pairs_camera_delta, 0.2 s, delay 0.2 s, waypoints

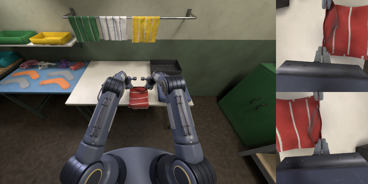R 75 -50 947, -30 31 90, 0 -95 32, 2. L -61 -52 947, 31 31 90, -1 95 -32, 3. Base. Head 0 49. Camera 1573, 0 -66 -75

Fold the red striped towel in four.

R: position x=+0 y=-3 z=+5 rotation rx=-0.9 ry=+0.0 rz=+0.1 grip=+1 | L: position x=+0 y=-5 z=+7 rotation rx=-0.8 ry=+0.2 rz=+0.2 grip=+1 | base forward=-1 left=+0 turn_left=+0.0 | head pan=+0.1 tilt=+0.0
